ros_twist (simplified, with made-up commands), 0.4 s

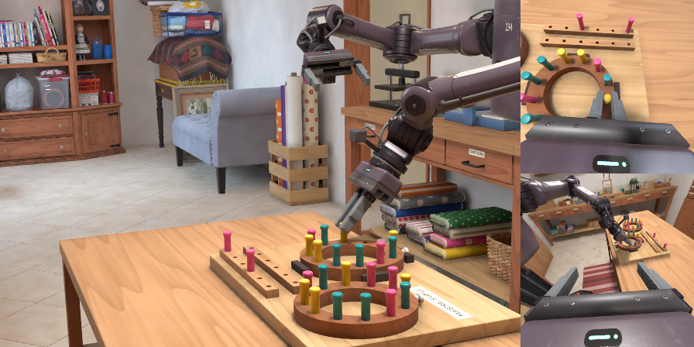R 458 -79 1148, -20 89 -40, 98 19 -5, 110. L 514 323 921, 62 13 -77, 22 -98 1, 14. Camera 732 1787 1303, -4 -98 -19, -100 5 -3

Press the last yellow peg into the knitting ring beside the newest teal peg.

right_twist: {linear: {x: 0.002, y: 0.001, z: 0.000}, angular: {x: 0.00, y: 0.00, z: 0.00}}
right_gripper: {position: 0.110}
left_twist: {linear: {x: 0.004, y: -0.002, z: 0.014}, angular: {x: 0.02, y: 0.01, z: 0.00}}
left_gripper: {position: 0.029}
